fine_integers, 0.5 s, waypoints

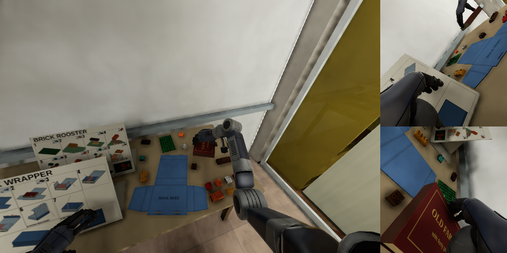R 649 -131 892, 38 -9 -92, 21 98 0, 96, tips 16 -21 119, 21 112 120, 5 110 125, -12 103 122, -28 101 104. L 267 362 868, 48 -5 -88, -78 43 -45, 96, tips 15 12 123, 21 -106 124, 4 -106 125, -13 -107 122, -28 -104 102. Base. Camera 118 -2 1444, 79 -6 -61, -7 -100 0
64869,-13118,89204,2906,27231,-624,9600,1620,-2101,11919,2101,11197,12001,474,10983,12513,-1233,10271,12243,-2763,10118,10396,26716,36229,86838,-14273,23070,-4251,9600,1504,1199,12308,2111,-10569,12422,398,-10623,12529,-1255,-10685,12157,-2816,-10440,10220,0,0,0

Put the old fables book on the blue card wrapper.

64906,-13400,89258,2919,27240,-589,9600,1114,-461,12320,2104,9258,12502,312,9042,12684,-1131,9878,12347,-2831,10357,10215,26764,35957,86936,-14263,23062,-4205,9600,1504,1199,12308,2111,-10569,12422,399,-10623,12529,-1256,-10685,12157,-2816,-10440,10221,-267,2151,-328
